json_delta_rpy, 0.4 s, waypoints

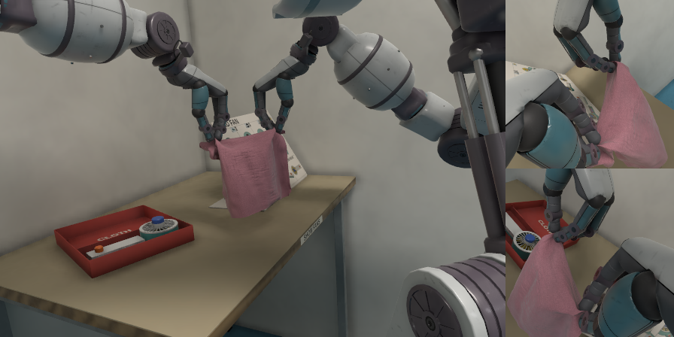R 473 126 258, 0 1 -100, 64 77 1, 0, tips 22 50 152, 30 69 154, 6 67 154. L 468 285 256, 1 0 -100, -60 80 -1, 0, tips 22 -50 152, 30 -69 154, 6 -68 153. Base. Camera -432 378 358, 96 -20 -21, -22 -97 -8

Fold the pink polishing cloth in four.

{"right": {"position": {"x": 11.5, "y": -17.5, "z": -5.4}, "rotation": {"roll": -0.7, "pitch": 0.4, "yaw": -21.6}, "thumb": {"thumb_x": 0.2, "thumb_y": 5.7, "thumb_z": -1.8}, "index": {"index_x": -0.5, "index_y": -4.7, "index_z": -1.3}, "middle": {"middle_x": 0.1, "middle_y": -1.1, "middle_z": -0.4}}, "left": {"position": {"x": 80.1, "y": -27.1, "z": -4.9}, "rotation": {"roll": 0.2, "pitch": 0.4, "yaw": -21.4}, "thumb": {"thumb_x": 0.7, "thumb_y": -4.9, "thumb_z": -1.6}, "index": {"index_x": -0.5, "index_y": 7.1, "index_z": -2.5}, "middle": {"middle_x": 0.0, "middle_y": -0.9, "middle_z": 0.1}}, "base": {"forward": 0.1, "left": 0.0, "turn_left": 0.0}}
